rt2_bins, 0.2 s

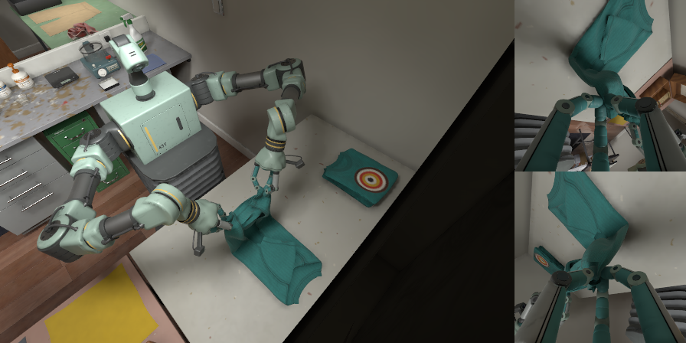R 536 -82 189, 13 47 -87, -94 -21 -25, 1, tips 0 -9 145, 7 5 144, -3 7 143. L 533 78 191, 13 -47 -87, 94 -21 25, 0, tips 0 15 143, 6 -1 142, -4 -1 141. Base. Camera 896 -237 901, -48 39 -78, 69 72 -6

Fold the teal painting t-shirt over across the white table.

0 143 128 129 130 135 111 199 128 128 128 128 128 128 128 128 128 143 128 129 126 135 144 213 128 128 128 128 128 128 128 128 128 128 128 128
